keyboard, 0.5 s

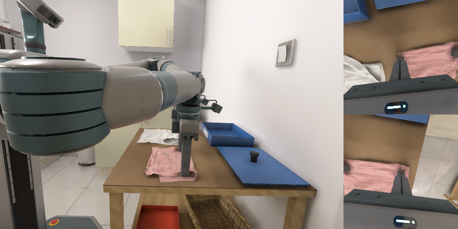R 49 263 491, 0 100 0, 0 0 -100, 2. L 48 262 682, 0 100 -1, 0 -1 -100, 2. Base. Camera 278, 1 18 98, 100 -4 0

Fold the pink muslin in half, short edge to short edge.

R> a26 r56 x2 L> a26 r56 x2
